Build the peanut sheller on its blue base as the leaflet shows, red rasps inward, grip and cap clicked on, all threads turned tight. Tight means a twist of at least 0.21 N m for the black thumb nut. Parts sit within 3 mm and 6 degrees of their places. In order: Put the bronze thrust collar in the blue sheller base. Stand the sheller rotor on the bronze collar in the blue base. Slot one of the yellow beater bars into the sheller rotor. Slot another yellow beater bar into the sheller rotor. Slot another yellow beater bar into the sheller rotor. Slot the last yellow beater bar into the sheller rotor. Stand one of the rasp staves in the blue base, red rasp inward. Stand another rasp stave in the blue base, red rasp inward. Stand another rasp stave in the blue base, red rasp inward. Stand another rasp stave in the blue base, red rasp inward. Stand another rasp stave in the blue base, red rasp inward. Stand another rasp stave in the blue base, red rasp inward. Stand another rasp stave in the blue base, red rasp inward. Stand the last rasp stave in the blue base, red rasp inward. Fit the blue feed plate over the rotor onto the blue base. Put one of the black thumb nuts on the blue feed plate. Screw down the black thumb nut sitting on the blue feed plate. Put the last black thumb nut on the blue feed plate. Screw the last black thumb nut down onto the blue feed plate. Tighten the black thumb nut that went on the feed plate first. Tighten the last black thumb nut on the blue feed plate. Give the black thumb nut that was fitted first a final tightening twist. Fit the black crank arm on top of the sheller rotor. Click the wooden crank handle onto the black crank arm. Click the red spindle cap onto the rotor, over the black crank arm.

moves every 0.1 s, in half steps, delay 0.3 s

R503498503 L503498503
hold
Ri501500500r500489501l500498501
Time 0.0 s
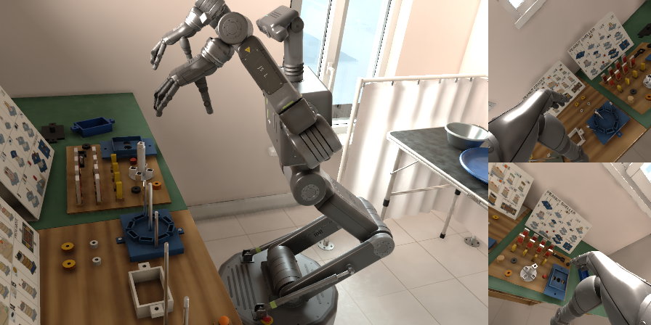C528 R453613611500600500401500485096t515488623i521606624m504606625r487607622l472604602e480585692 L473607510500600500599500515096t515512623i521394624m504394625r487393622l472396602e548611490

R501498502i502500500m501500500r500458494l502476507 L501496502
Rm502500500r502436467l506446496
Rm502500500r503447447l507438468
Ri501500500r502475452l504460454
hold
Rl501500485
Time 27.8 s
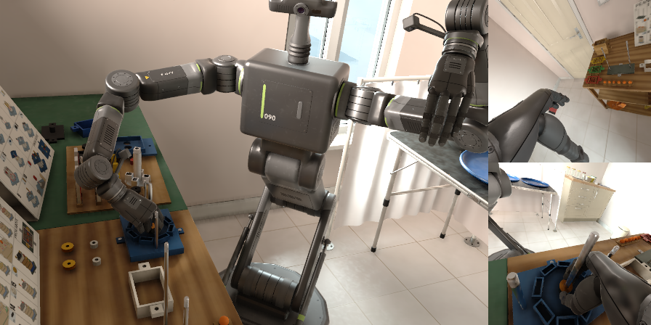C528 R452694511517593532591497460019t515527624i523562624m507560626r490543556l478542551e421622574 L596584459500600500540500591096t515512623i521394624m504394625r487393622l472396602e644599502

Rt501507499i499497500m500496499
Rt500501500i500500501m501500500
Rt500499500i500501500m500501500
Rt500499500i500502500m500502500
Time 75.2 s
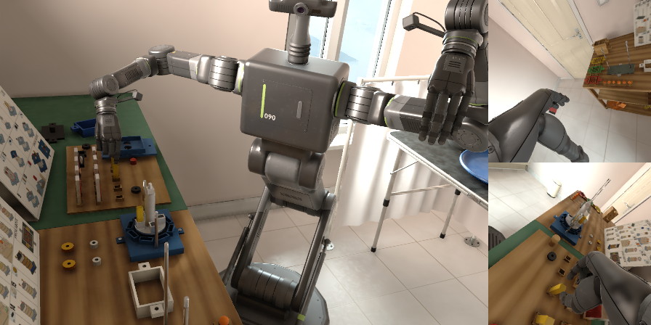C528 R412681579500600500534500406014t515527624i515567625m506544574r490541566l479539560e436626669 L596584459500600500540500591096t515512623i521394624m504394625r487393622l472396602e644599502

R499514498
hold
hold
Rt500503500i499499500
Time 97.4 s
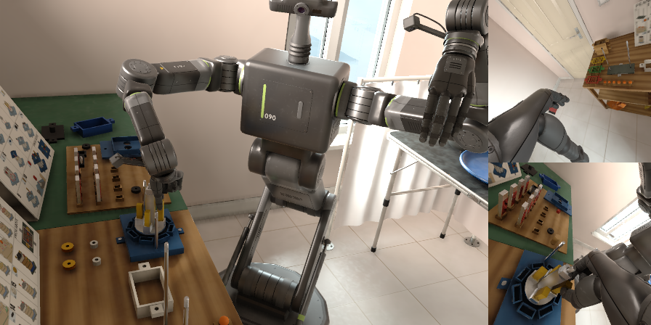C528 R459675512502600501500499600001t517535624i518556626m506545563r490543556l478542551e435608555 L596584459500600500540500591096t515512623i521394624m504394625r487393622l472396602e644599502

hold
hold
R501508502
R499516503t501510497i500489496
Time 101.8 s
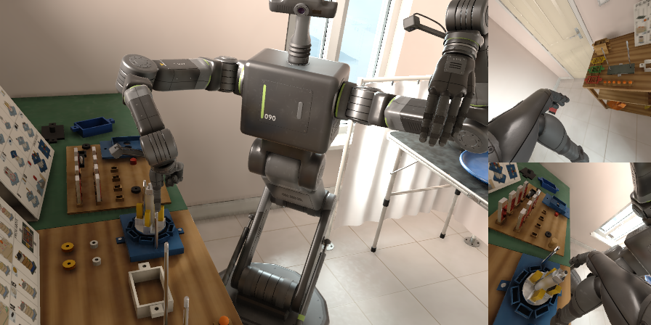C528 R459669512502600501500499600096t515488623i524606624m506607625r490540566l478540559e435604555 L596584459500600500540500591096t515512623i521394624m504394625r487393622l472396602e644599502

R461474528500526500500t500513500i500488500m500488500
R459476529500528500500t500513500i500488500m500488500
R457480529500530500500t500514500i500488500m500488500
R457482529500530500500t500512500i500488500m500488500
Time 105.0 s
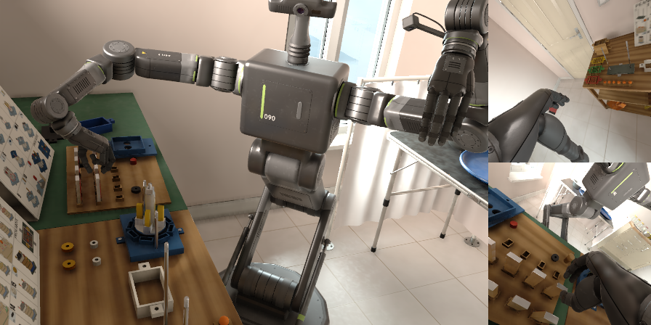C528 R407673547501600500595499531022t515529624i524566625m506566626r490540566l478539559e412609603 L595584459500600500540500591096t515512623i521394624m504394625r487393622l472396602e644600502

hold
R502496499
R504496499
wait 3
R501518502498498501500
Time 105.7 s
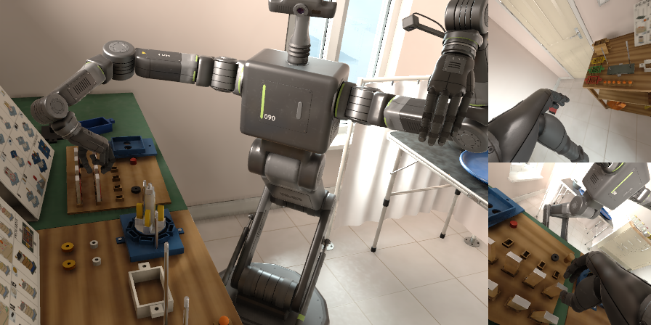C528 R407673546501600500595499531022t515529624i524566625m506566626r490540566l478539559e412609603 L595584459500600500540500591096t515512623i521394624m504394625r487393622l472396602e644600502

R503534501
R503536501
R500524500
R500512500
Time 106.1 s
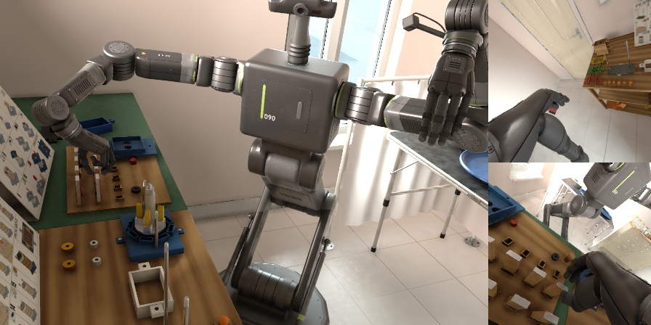C528 R407675546500600499595500532022t515529624i524566625m506566626r490540566l478539559e412609603 L595584459500600500540500591096t515512623i521394624m504394625r487393622l472396602e644600502

R501504502
hold
Rt500503500i500498500m500497500
Rt500505500i500496500m500494500
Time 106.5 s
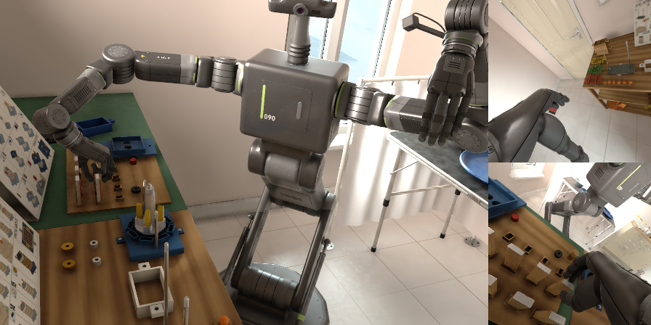C528 R407680546500600499595500532022t515529624i524566625m506566626r490540566l478539559e412612602 L595584459500600500540500591096t515512623i521394624m504394625r487393622l472396602e644600502

Rt500505500
Rt500505500i500496500m500494500
Rt500505500i500496500m500494500
Ri500496500m500494500
Rt499500500i500496500m500499499
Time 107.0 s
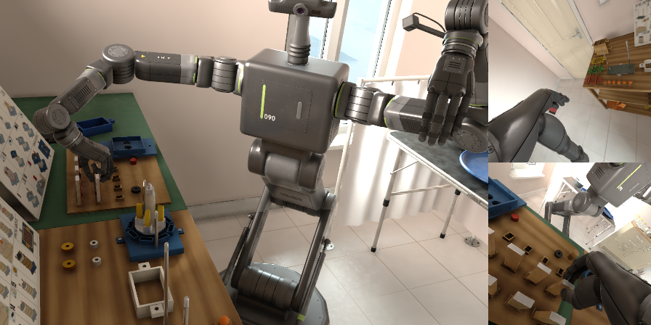C528 R407680546500600499595500532013t515533624i524562625m506560626r490540566l478539559e412612602 L595584459500600500540500591096t515512623i521394624m504394625r487393622l472396602e644600502

Rt500500499i500496500m500500499
Ri500495500
Rt500503499i500500499m500498499
Rt501510497i499498498m500495498r500500499l501501499
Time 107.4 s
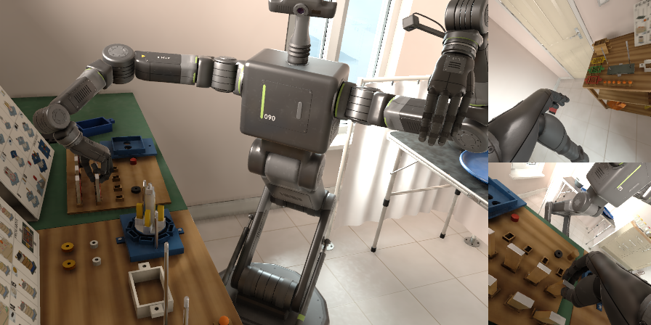C528 R407680546500600499595500532008t515534625i524558625m507557626r490540566l478539559e412612602 L595584459500600500540500591096t515512623i521394624m504394625r487393622l472396602e644600502

Rt501517495i499496498m499493497r500500497l501501498
Rt502519493i498492497m499492496l501501497
Rt501517494m499492496r500500497
Rm500491496r500500497l500500498
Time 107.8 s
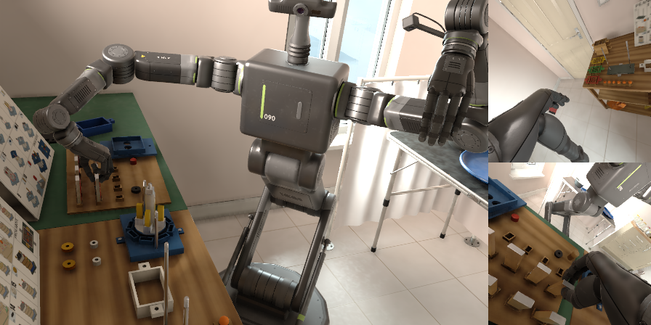C528 R407680546500600499595500532007t515535624i524557625m507557625r490540566l479539559e412612602 L595584459500600500540500591096t515512623i521394624m504394625r487393622l472396602e644600502

Rr500500497l500500498
Rr500500497l500500498
hold
R501494502r500500497l500501498
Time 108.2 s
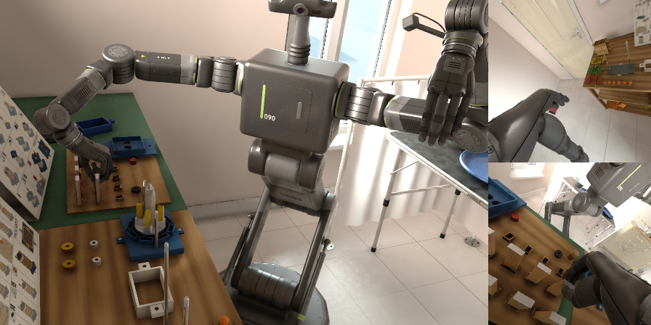C528 R407680546500600499595500532005t515537624i523557625m507556625r490540562l479540556e412612602 L595584459500600500540500591096t515512623i521394624m504394625r487393622l472396602e644600502

R501490502
R501484502
R503480501r499501498l500501498
R504464499
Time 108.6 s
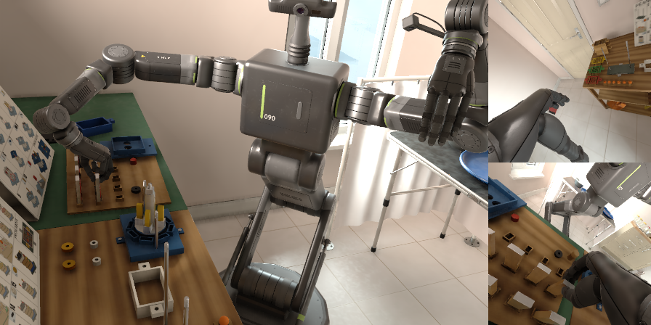C528 R407680546500600499595500532005t515537624i523557625m507556625r491540559l479540553e412612602 L595584459500600500540500591096t515512623i521394624m504394625r487393622l472396602e644600502

R508440493500498500500e501474497
R523422473500492500500r500502499
R547416444500482500500
R567432418502476499500
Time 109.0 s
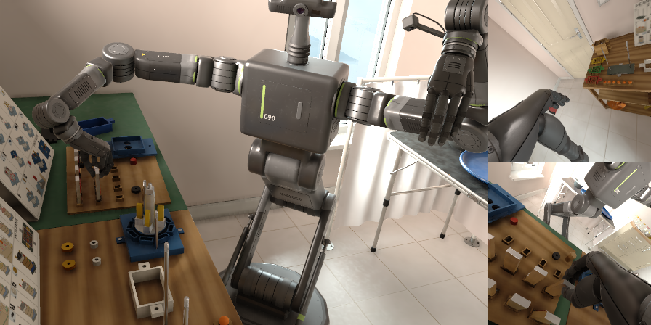C528 R407674546500600499595500532005t515537624i523557625m507556625r490541557l478541551e412611603 L595584459500600500540500591096t515512623i521394624m504394625r487393622l472396602e644600502

R581456401502472499500e527476398
R586482393502470499500e542484380
R587500390500468500500e553496375
R586518397499470498500e560512383
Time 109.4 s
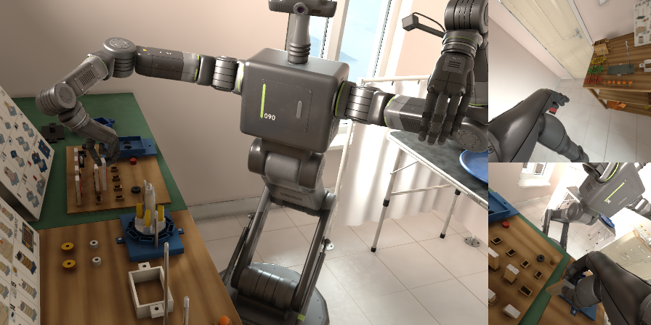C528 R417660533501600500590499544005t515537624i523557625m507556625r490542556l478542551e414604594 L595584459500600500540500591096t515512623i521394624m504394625r487393622l472396602e644599502

R580536405499472498500e567526386
R560546429500478500500e560532410
R538550456500486500500e545530440
R515540482
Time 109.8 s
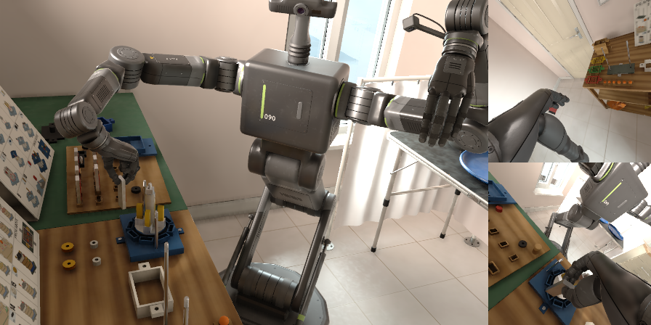C528 R435661511502600501578498562005t515537624i523557625m507556625r490542556l478542551e424603569 L596585459500600500540500591096t515512623i521394624m504394625r487393622l472396602e644600502

R501522497
R497508503498500501500
R497502505
R499502504
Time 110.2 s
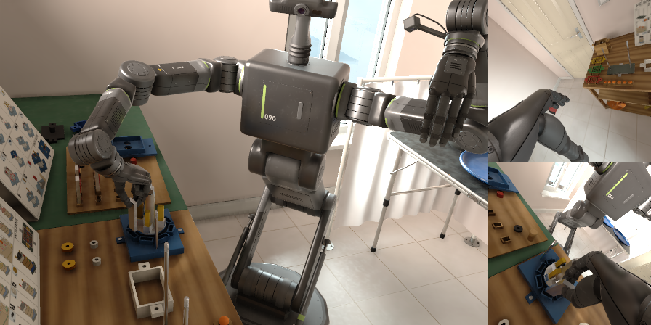C528 R442671502502600502573498569005t515537624i523557625m507556625r490542556l478542551e434609556 L596585459500600500540500592096t515512623i521394624m504394625r487393622l472396602e644599502

hold
R499502503
hold
Rt501516495m498491495
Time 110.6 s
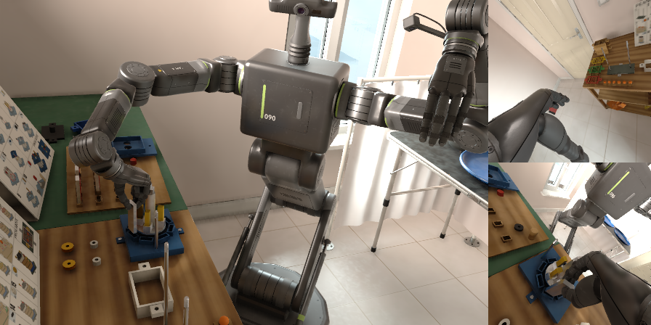C528 R442671503501600502573498569005t515537624i523557625m507556625r490542556l478542551e434610556 L596584459500600500540500591096t515512623i521394624m504394625r487393622l472396602e644599502

hold
hold
hold
hold
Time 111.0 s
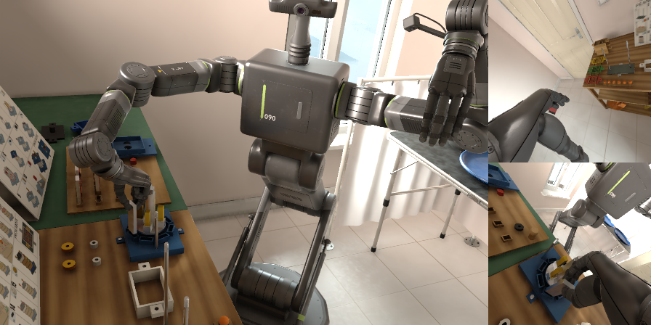C528 R442672503501600502573498569005t515536624i523557625m506556625r490542556l478542551e434610556 L596584459500600500540500591096t515512623i521394624m504394625r487393622l472396602e644599502

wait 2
R497500505497494503500
R497502505496490506500
R499504503497492503500
R501506504
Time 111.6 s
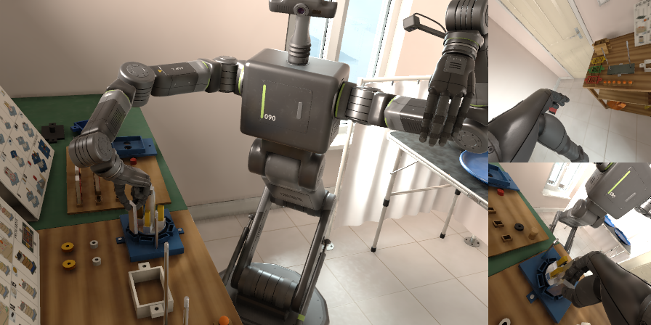C528 R442672503501600501572498569005t515536624i523557625m505556625r490542556l478542551e434610556 L596584459500600500540500591096t515512623i521394624m504394625r487393622l472396602e644599502

R501506504500498500500
R501504504
R501504504
R501506504
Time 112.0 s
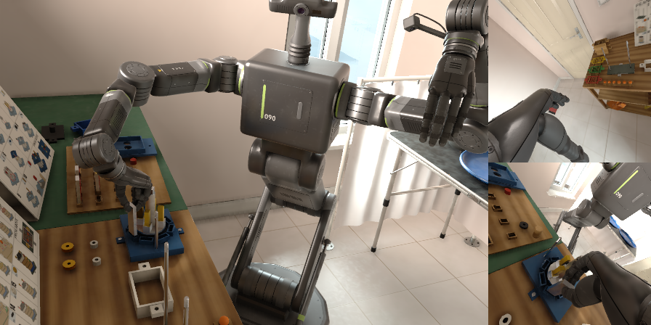C528 R441673503499600500569501572005t515536624i523557625m505555625r490542556l478542551e433610556 L596584459500600500540500591096t515512623i521394624m504394625r487393622l472396602e644599502

R501512504t500516494m500492496
R499518504
hold
hold
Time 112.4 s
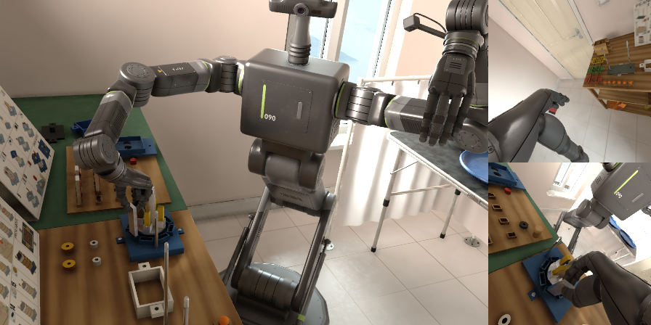C528 R442674502500600500569500572005t515536625i523557625m505555624r490542556l478542551e434610556 L596584459500600500540500591096t515512623i521394624m504394625r487393622l472396602e644599502

hold
R500500506
hold
hold
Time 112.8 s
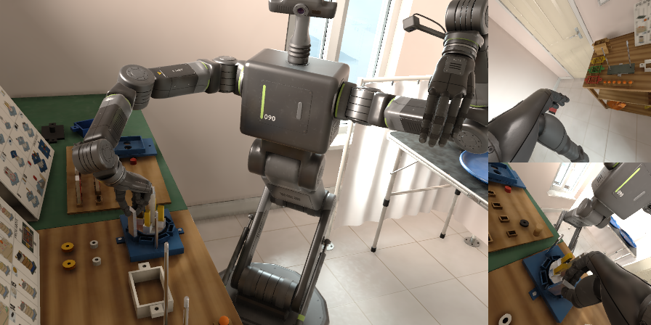C528 R441676502499600500569500572005t515535624i523556625m505554625r490542556l478542551e434612555 L596585458500600500540500591096t515512623i521394624m504394625r487393622l472396602e644600502

R500504506
R500508506t499513496i500495499m500495498
R502508506t500504499i500498500m500498500
R502504506t500499500i500501500m500501500
Rt500499500
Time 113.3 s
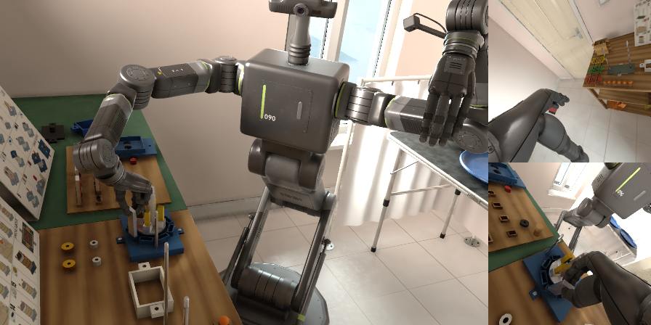C528 R441676502499600500569501572005t515535625i523556625m505554625r490542556l478542551e434612556 L596584459500600500540500591096t515512623i521394624m504394625r487393622l472396602e644599502

Rt500499499i500503499m500503499
Rt500499500i500503500m500504500
Rt500498499i500504500m500506500
Ri500502501m500507501
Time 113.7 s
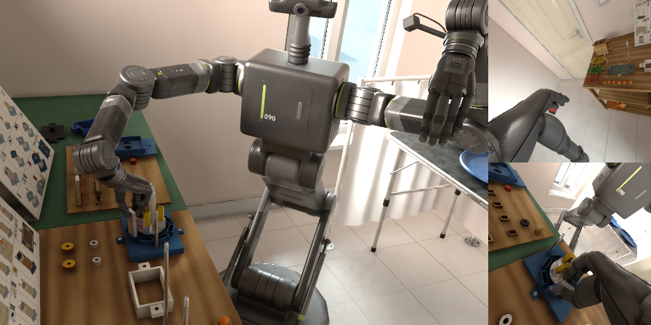C528 R441677502499600500569501572008t515532625i523557625m505554625r490542556l478542551e434612556 L596584459500600500540500591096t515512623i521394624m504394625r487393622l472396602e644599502

Ri500501500m500508501
Rm500509502
Rm500510502
Rm500511502
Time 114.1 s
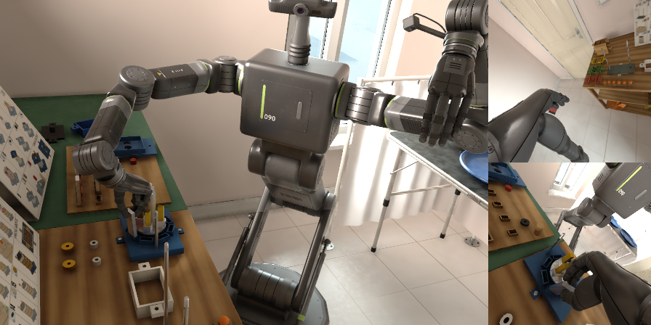C528 R441677502499600500569501572012t515530624i523560625m505554623r490542556l478542551e434612555 L596585458500600500540500591096t515512623i521394624m504394625r487393622l472396602e644599502

R504494507m500511502
R503466509m500512502
R498434513498500501500m500512503e492462513
R479412530498506501500m501512503e477450533
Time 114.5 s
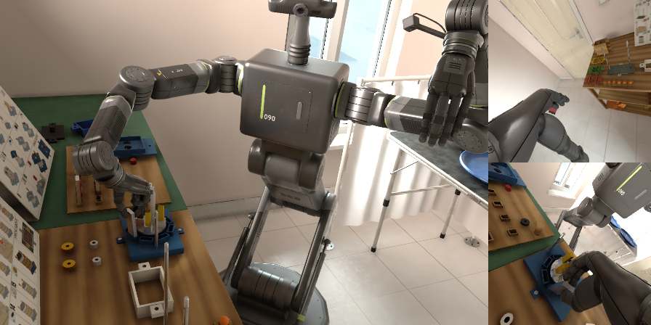C528 R441677502499600500569501572013t515530624i523560625m505556623r490542556l478542551e434612555 L595584458500600500540500591096t515512623i521394624m504394625r487393622l472396602e644599502

R453414550498512501500t500497500i500503500m501514502r500499502l500499501e464456548
R424434568499520498500t500498501i500504501m502509501r500497503l501497503e453468573
R404458577499526498500m501499500r500498506l501498505e450482578
R395482582501530497500i501503500m501494499r500499504e453498586
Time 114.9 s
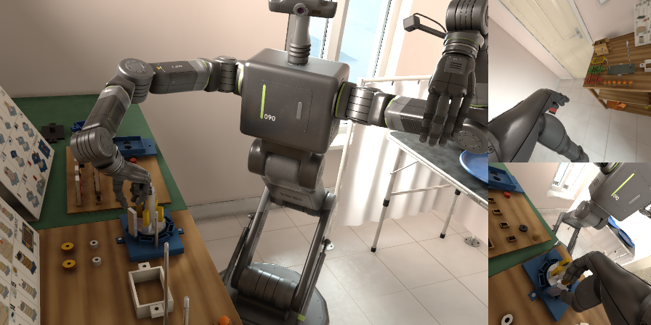C528 R440667504498600500571501571017t515530624i523560625m505564625r490542556l478542551e432606558 L596584459500600500540500591096t515512623i521394624m504394625r487393622l472396602e645599503

R396498586500530500500r500500503e456504582
R397514588500532500500m500497499r500500502l500500502e463512578
R398522585500530500500r500500502e472516568
R407538580502528499500r500500502l500500502e479526551
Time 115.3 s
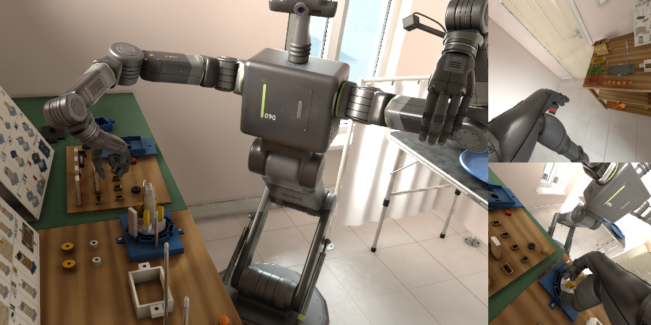C528 R422657519500600499582501558024t515528625i523564625m506569626r490540561l479539555e422602574 L595584459500600500540500591096t515512623i521394624m504394625r487393622l472396602e644599502

R420548569502524499500r500500502l500500502e485530537
R446550546500516500500r500500502e493524522
R470546525500508500500r500500502l500500502
R490528508
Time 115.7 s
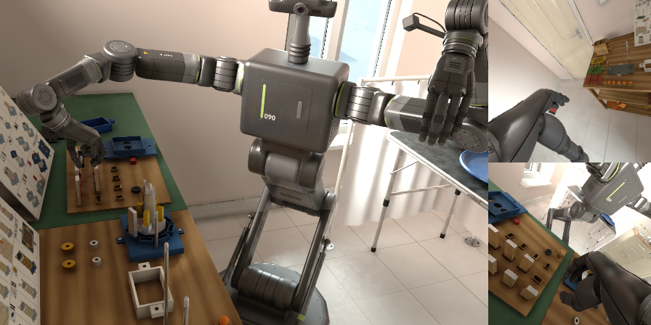C528 R402662536500600500592500539023t515528625i524565625m506566625r490540563l479539557e416605589 L595584459500600500540500591096t515512623i521394624m504394625r487393622l472396602e644599502

R499516503
R502504499499500503500
R503502501
hold
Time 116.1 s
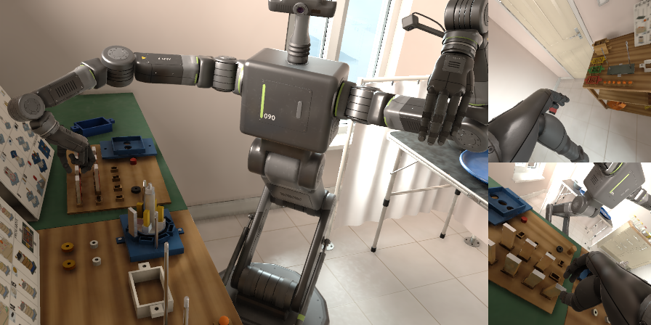C528 R394672542501600500595499532023t515528625i524565625m506566625r490540566l478539560e415610591 L595584459500600500540500591096t515512623i521394624m504394625r487393622l472396602e644599502

hold
hold
hold
hold
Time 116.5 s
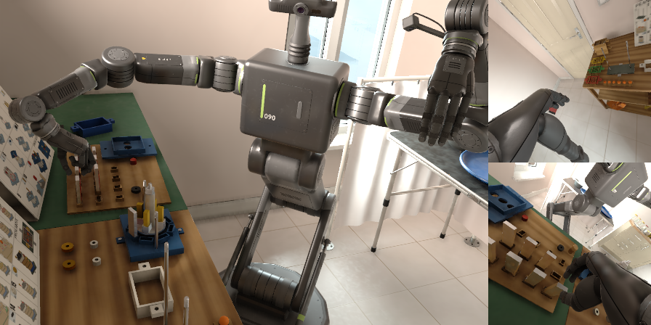C528 R394673542500600500595500532023t515528625i524565625m506566625r490540566l478539560e415610591 L595584459500600500540500591096t515512623i521394624m504394625r487393622l472396602e644599502

R503498501
hold
R503498501
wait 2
R503516501
R503532501
R501536502
R500524500
R501512502
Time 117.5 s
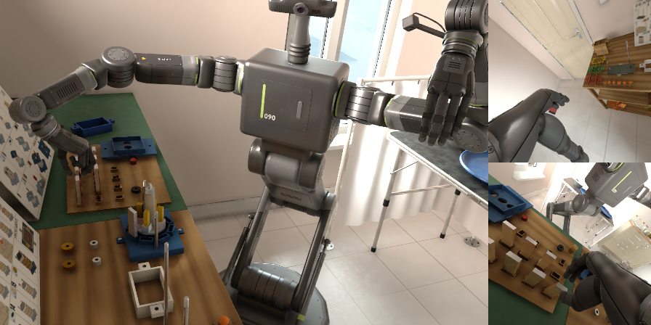C528 R394674542500600500595500532023t515528625i524565625m506566625r490540566l478539560e414611591 L595584459500600500540500591096t515512623i521394624m504394625r487393622l472396602e644599502

hold
hold
Rt500505499i500499500m500498500
Rt500507499i500497500m500496500
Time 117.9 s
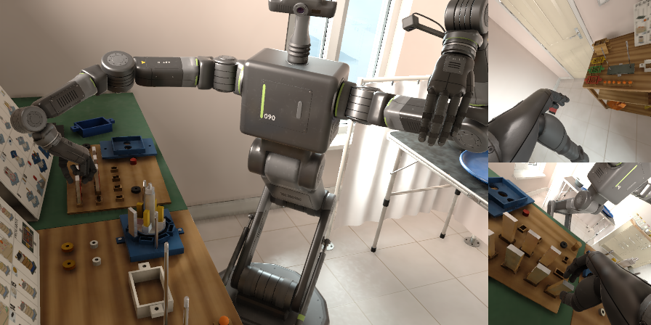C528 R394680542500600500595500532023t515528625i524565625m506566625r490540566l478539560e415614590 L595584459500600500540500591096t515512623i521394624m504394625r487393622l472396602e644599502

Rm500496500
Rt500504500i500497500m500496500
Rt500503500i500497500m500496500
Rt500503500i500497500m500496500
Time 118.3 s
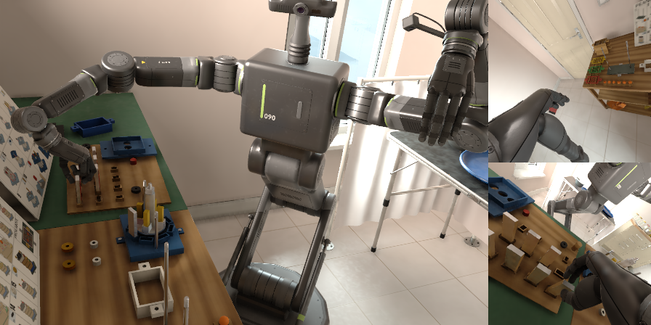C528 R394680542500600500595500532016t515533624i524564625m506563625r490540566l478539560e415614590 L595584459500600500540500591096t515512623i521394624m504394625r487393622l472396602e644599502

Rt500504500i500497500m500495500
Rt500499500i500497500m499500500
Ri500497501m500501500
Ri500496501
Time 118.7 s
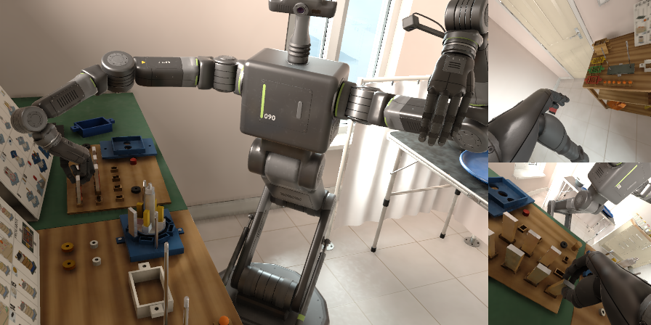C528 R394680542500600500595500532009t515536624i524560625m506559625r490540566l478539560e415614590 L595584459500600500540500591096t515512623i521394624m504394625r487393622l472396602e644599502

Ri500495500
Rt500502499i499498499m500499499
Rt501509497i499497498m500496498r500500499l501500499
Rt502516495i498495497m499493497r500500497l501500497
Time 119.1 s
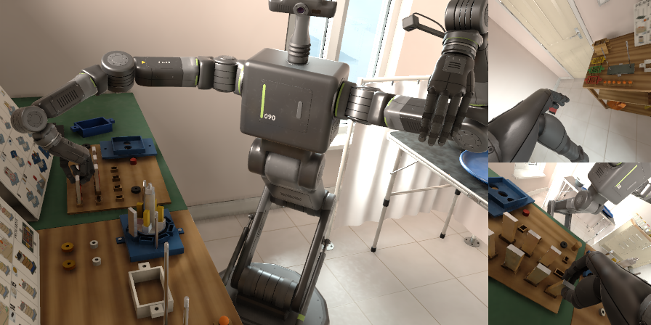C528 R394680542500600500595500532010t515534624i524557626m506560625r490540566l478539560e415614590 L595584459500600500540500591096t515512623i521394624m504394625r487393622l472396602e644599502

Rt502518494i498492497m499493497
Rt502516495i498491497r500500497
Rm500493497r500500497l501500497
hold
